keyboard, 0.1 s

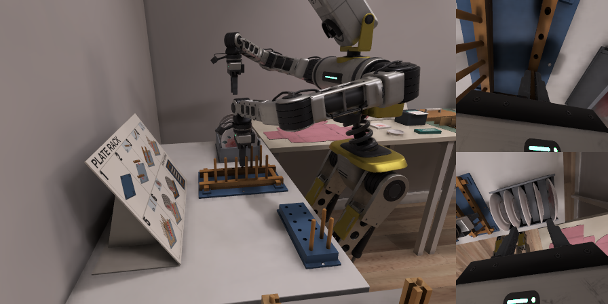R 23 165 1210, 0 100 0, -10 0 100, 58. L 42 391 927, 0 100 0, -10 0 99, 8. Base. Camera 447, -1 35 94, 100 3 0

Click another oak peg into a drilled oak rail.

L> z10
